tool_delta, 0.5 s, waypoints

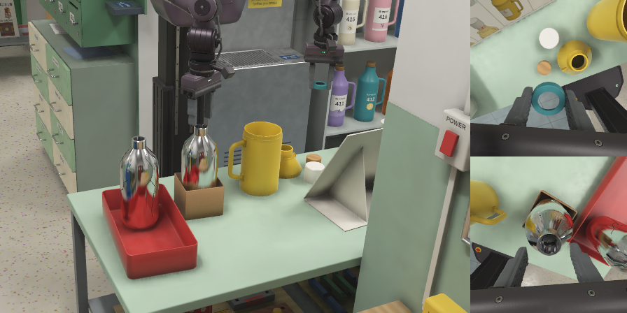R -55 651 1594, 0 100 0, -57 0 -82, 56. L 286 637 1858, 0 100 0, -100 0 1, 42. Base. Camera 924, 2 43 90, 100 -5 0

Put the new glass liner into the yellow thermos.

R504502531 L500500500500500500488 B500500500
